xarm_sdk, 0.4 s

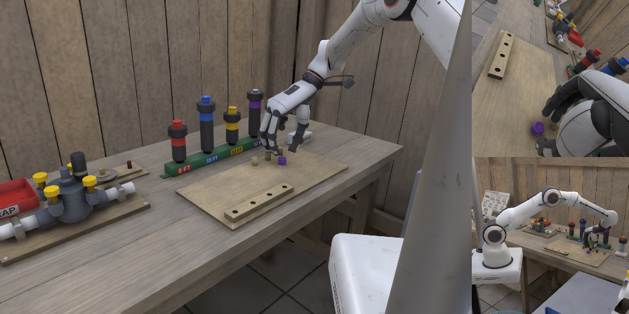R 655 260 838, -2 3 -100, -45 89 4, 39, tips 21 37 176, 33 97 178, 9 97 178, -14 58 94, -30 56 85. Base. Camera -270 280 1218, 90 12 -41, 13 -99 1
arm.set_servo_cartesian([655.4, 259.8, 838.4, 177.8, -0.1, -152.9])
arm.set_gripper_position(241)
arm.move_thumb(21.0, 36.8, 176.1)
arm.move_index(33.4, 96.6, 177.7)
arm.move_middle(8.7, 96.7, 177.6)
arm.move_ring(-14.0, 57.5, 93.9)
arm.move_little(-30.4, 55.5, 84.5)
base.move(0.0, 0.0, 0.0)

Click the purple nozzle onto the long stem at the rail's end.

arm.set_servo_cartesian([649.9, 261.1, 829.1, 178.1, -0.1, -152.9])
arm.set_gripper_position(200)
arm.move_thumb(21.0, 39.8, 176.1)
arm.move_index(33.4, 92.6, 177.7)
arm.move_middle(8.7, 92.7, 177.6)
arm.move_ring(-14.0, 57.6, 94.1)
arm.move_little(-29.6, 55.7, 84.1)
